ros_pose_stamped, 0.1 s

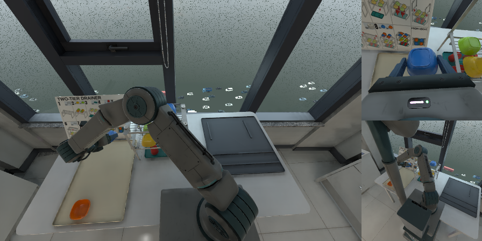R 431 505 198, 73 -8 -68, 5 -98 18, 81. Base. Camera 2 147 791, 66 -4 -75, -6 -100 0
pose: {position: {x: 0.4315, y: 0.5054, z: 0.1980}, orientation: {x: 0.915, y: 0.058, z: 0.394, w: 0.071}}
gripper: {position: 0.0807}
base: {forward: 0.0000, left: 0.0000, turn_left: 0.000}

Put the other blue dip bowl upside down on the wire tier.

pose: {position: {x: 0.4280, y: 0.4893, z: 0.2601}, orientation: {x: 0.893, y: 0.126, z: 0.424, w: 0.082}}
gripper: {position: 0.0788}
base: {forward: 0.0001, left: 0.0000, turn_left: 0.000}
